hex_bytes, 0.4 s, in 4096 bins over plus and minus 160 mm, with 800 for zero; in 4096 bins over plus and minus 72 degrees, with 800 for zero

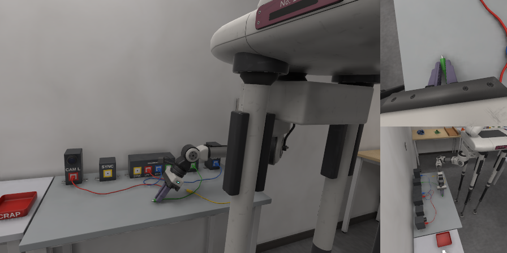R -102 452 786, -54 82 -20, -35 1 94, 12. Base. Camera 468, 1 18 98, 100 -6 0

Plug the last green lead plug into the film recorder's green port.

85C8057757F0800817FFF800800800
